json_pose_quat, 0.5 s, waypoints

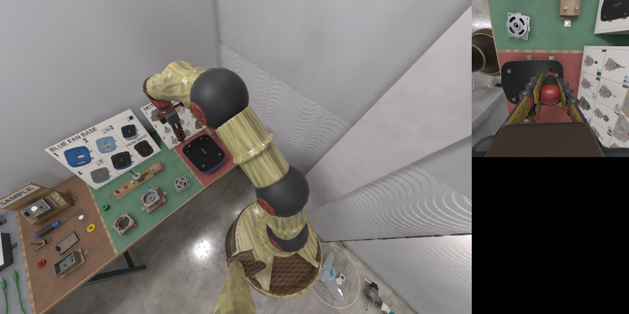R 619 290 1047, 1 0 -100, 90 43 1, 28. Camera 40 173 1704, 47 -16 -87, -32 -95 0
{"arm": {"position": [0.619, 0.290, 1.047], "rotation": [0.004, 0.534, 0.845, 0.002], "gripper": 0.028}}

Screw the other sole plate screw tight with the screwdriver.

{"arm": {"position": [0.621, 0.291, 1.044], "rotation": [0.000, 0.926, 0.377, 0.004], "gripper": 0.000}}
